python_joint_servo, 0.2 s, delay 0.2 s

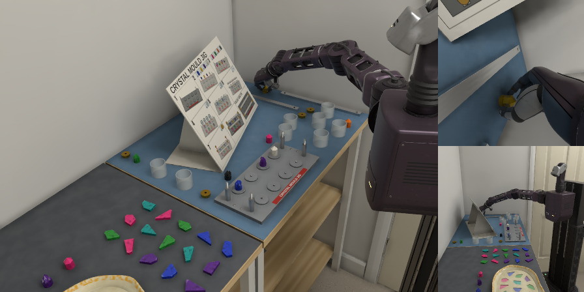R joints 87 79 -114 50 80 -29 -5, 423 -715 16, -15 -46 -88, 95 -30 0, 12, tips 13 22 104, 13 58 105, 5 36 62, -8 33 56, -18 33 50. Torso joints 616. Base. Camera 283 747 759, 19 -80 -57, -98 -19 -6
arm.servo_j([1.527, 1.371, -1.984, 0.865, 1.395, -0.503, -0.090])
arm.gripper.move(0.012)
arm.move_thumb(0.013, 0.022, 0.104)
arm.move_index(0.013, 0.058, 0.105)
arm.move_middle(0.005, 0.036, 0.062)
arm.move_ring(-0.008, 0.033, 0.056)
arm.move_little(-0.018, 0.033, 0.050)
torso.move(0.616)
base.move(0.000, 0.000, 0.000)

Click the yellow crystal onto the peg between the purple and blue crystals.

arm.gripper.move(0.005)
arm.move_thumb(0.013, 0.027, 0.104)
arm.move_index(0.013, 0.052, 0.105)
arm.move_little(-0.018, 0.033, 0.049)
